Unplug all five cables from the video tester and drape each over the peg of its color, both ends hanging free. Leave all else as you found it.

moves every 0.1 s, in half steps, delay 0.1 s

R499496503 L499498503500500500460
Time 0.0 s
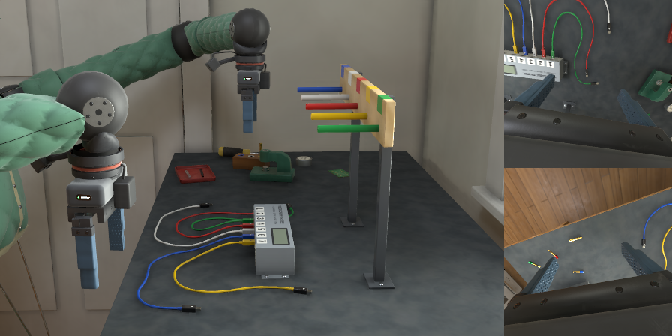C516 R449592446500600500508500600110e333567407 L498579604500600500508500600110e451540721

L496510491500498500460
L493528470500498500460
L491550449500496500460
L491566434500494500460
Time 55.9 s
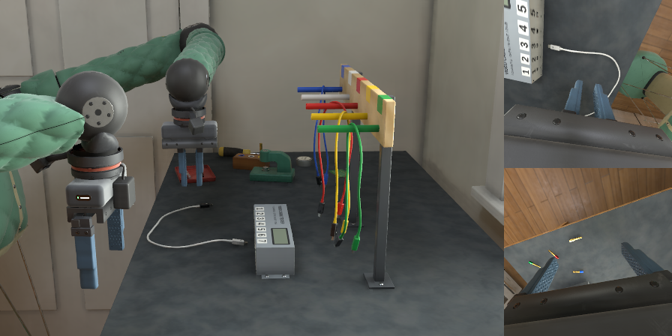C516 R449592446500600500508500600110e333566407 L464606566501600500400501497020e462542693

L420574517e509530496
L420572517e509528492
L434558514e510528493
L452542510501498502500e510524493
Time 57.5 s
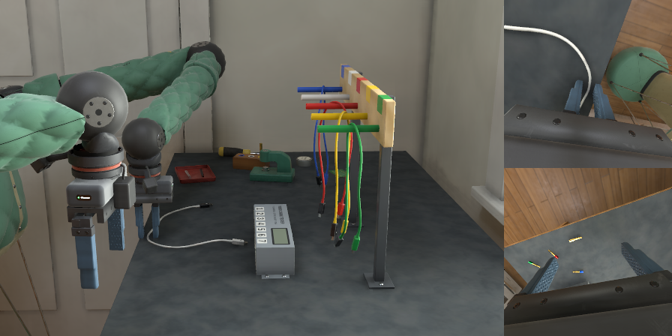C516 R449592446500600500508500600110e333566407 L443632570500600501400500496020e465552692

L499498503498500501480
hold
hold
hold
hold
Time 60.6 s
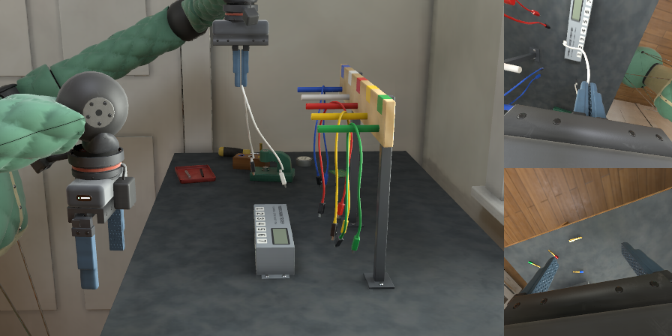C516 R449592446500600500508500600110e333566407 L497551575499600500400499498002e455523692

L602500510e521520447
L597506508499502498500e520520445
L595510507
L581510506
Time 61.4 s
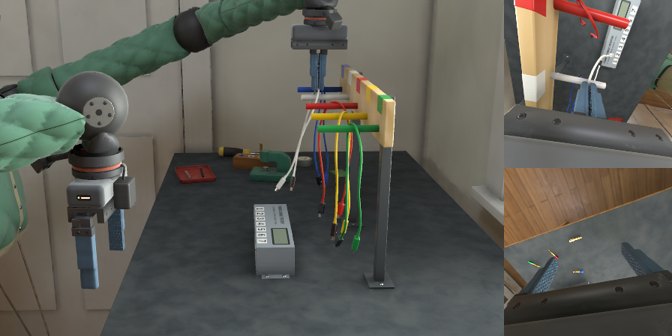C516 R449592446500600500508500600110e333567407 L535554577499600500400499499002e460528676

L516508502
L507502501
L501500502
hold
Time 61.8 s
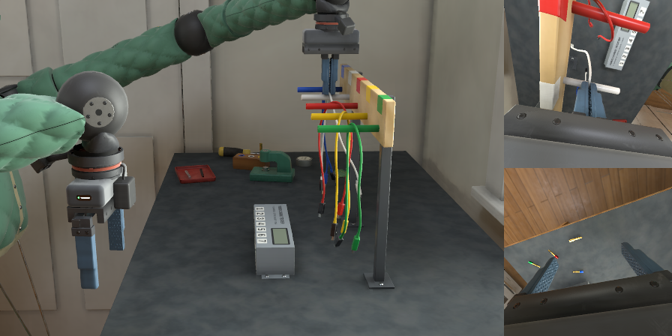C516 R449592446500600500508500600110e333567407 L540556577500600500400500499002e461530673

hold
hold
L497498503500500500511
hold
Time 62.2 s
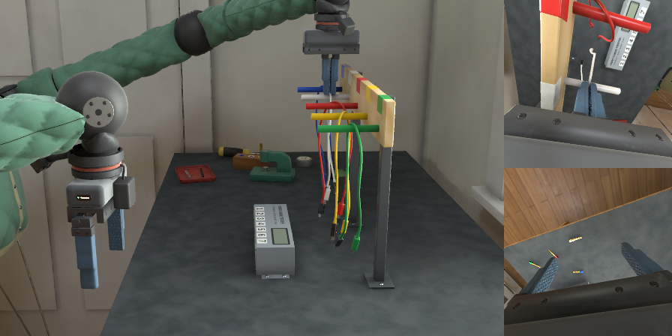C516 R449592446500600500508500600110e333567407 L540556577500600500400500499002e461530673

hold
hold
hold
hold
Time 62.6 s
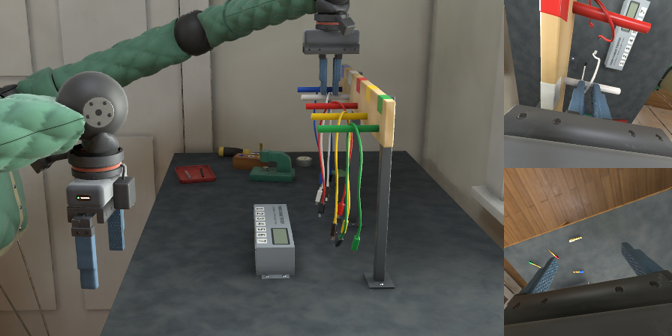C516 R449592446500600500508500600110e333567407 L540556577500600500400500499013e461530673

L490474502500500500532
L477454501
L442454502
L407474501
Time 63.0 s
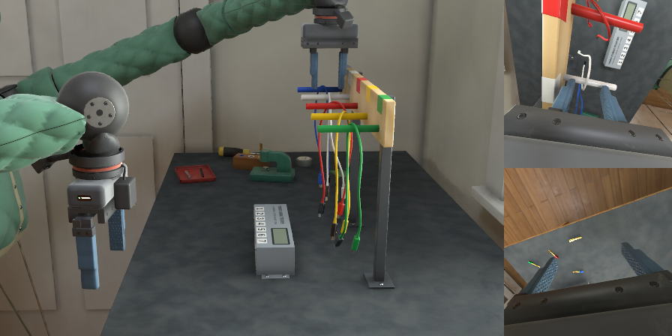C516 R449592446500600500508500600110e333567407 L538551577500600500400500499045e460528673

L392484503e489488544
L392488503e488488538
L390488502e489490535
L393490501e490494528
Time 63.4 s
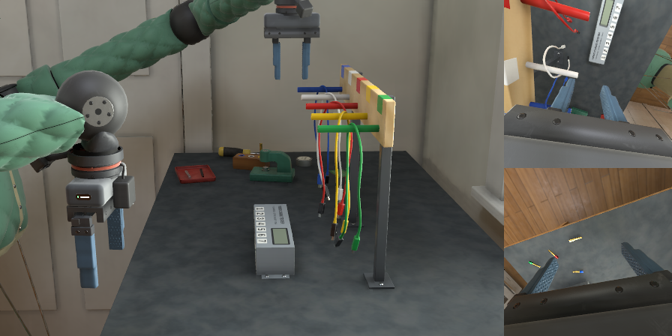C516 R449592446500600500508500600110e333567407 L517547577501600500400501499045e456523685

L413490501e493494518
L435492502
L464494503
hold
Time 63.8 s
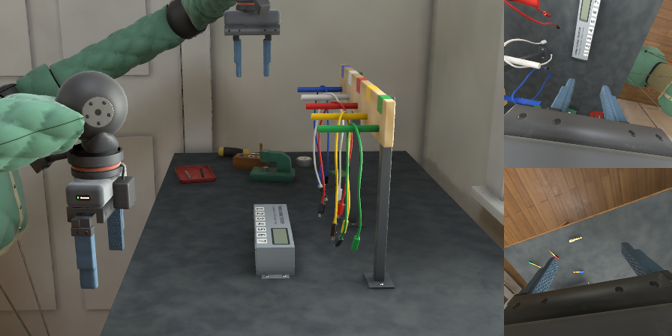C516 R449592446500600500508500600110e333567407 L499546577501600500400501499045e454521692

hold
hold
hold
hold
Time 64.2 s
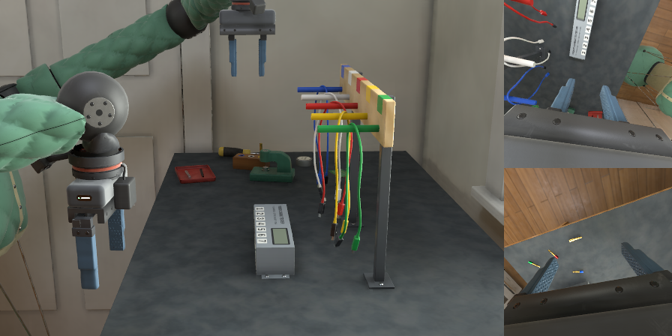C516 R449592446500600500508500600110e333566407 L497546577500600500400500499045e453521692

hold
hold
hold
hold
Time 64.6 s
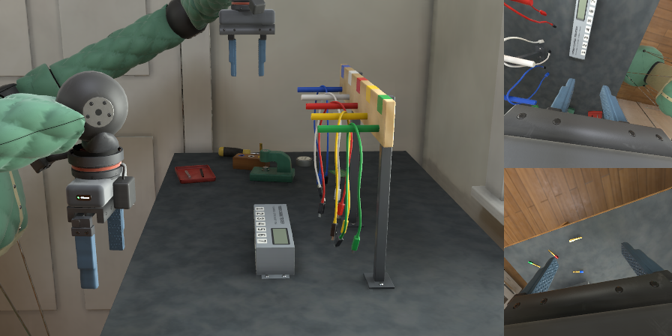C516 R449592446500600500508500600110e333567407 L497546577500600500400500499045e453521692

hold
hold
hold
hold
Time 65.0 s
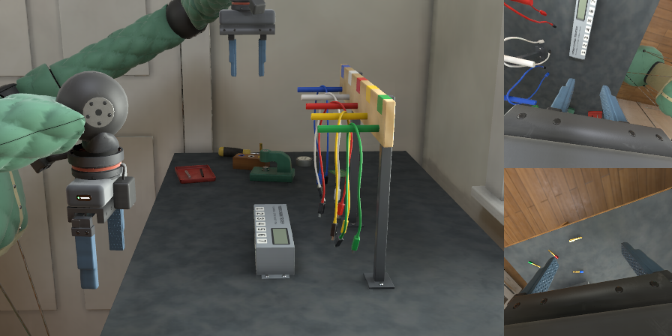C516 R449592446500600500508500600110e333567407 L497546577500600500400500499045e453521692

hold
hold
hold
hold
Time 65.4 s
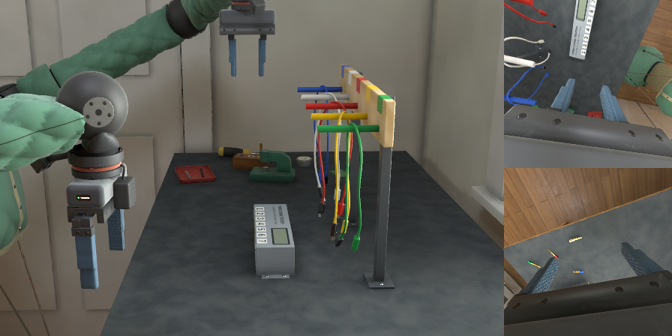C516 R449592446500600500508500600110e333567407 L497546577500600500400500499045e454521692

done
